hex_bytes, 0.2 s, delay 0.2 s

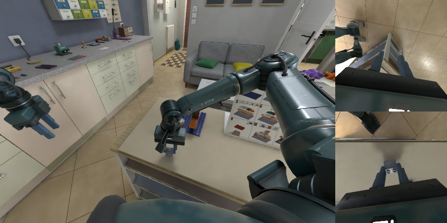R 9 451 285, -1 100 0, -99 -1 14, 30. L -427 341 296, 11 99 3, -35 1 94, 40. Base. Head -23 40. Camera 507, 0 64 76, 100 0 0

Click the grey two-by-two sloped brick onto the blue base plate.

5C781F76D80180687DFCD800800800800800800A29800800800800800
